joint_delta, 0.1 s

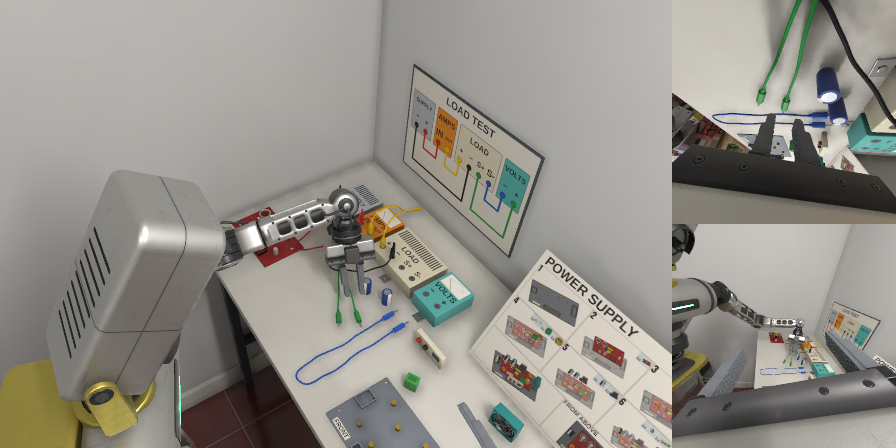R joints 51 36 -13 93 -49 87 -68, 424 -140 1271, -17 98 -7, 90 18 40, 110. L joints 30 45 -9 71 -102 102 90, 458 366 918, 1 -55 -84, 100 1 1, 24. Torso joints 475. Base. Camera 253 -402 1961, 14 68 -72, 98 -20 0

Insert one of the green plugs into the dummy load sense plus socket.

L496493494496494490501500
